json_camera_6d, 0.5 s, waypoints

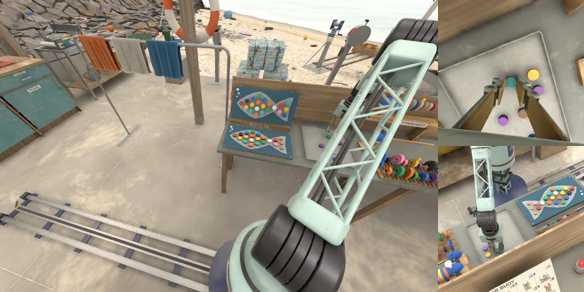R 797 -82 1085, 0 68 73, 73 50 -47, 30. Base. Camera 772, 0 -68 -73
{"arm": {"position": [0.797, -0.082, 1.085], "rotation": [0.687, -0.528, 0.499, 0.727, 0.503, -0.467], "gripper": 0.030}, "base": [0.000, 0.000, 0.000]}

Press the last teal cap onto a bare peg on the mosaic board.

{"arm": {"position": [0.727, -0.114, 1.042], "rotation": [0.687, -0.531, 0.496, 0.727, 0.505, -0.466], "gripper": 0.000}, "base": [0.000, 0.000, 0.000]}
